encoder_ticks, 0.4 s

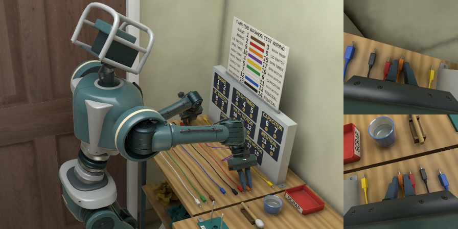R joints 88 17 -124 69 -98 88 -29, 518 -245 17, -6 -58 -81, -99 10 1, 16. L joints 34 -3 -1 72 -32 -96 83, 569 307 17, 17 49 -85, 99 -9 14, 17. Torso joints 395. Base. Camera -505 -1315 1149, 45 74 -49, 87 -49 5
3045,2240,635,2830,937,3045,1718,16,2440,2018,2036,2873,1687,956,2987,17,395,0,0,2048

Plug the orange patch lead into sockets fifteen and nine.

3045,2240,635,2831,937,3045,1718,0,2440,2019,2037,2873,1687,956,2987,0,395,0,0,2048
